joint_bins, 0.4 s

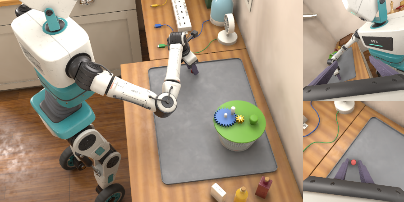R joints 52 51 -46 104 -125 93 46, 540 -310 936, 34 -4 -94, -13 -99 0, 38. L joints 86 38 -45 93 -38 91 -64, 349 52 1299, -40 -80 -44, -75 56 -34, 128. Torso joints 391. Base. Camera -345 -1171 2299, 36 49 -79, 76 -65 -6

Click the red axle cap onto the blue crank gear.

127 128 128 128 127 127 128 0 128 128 128 128 128 128 128 255 128 128 128 128
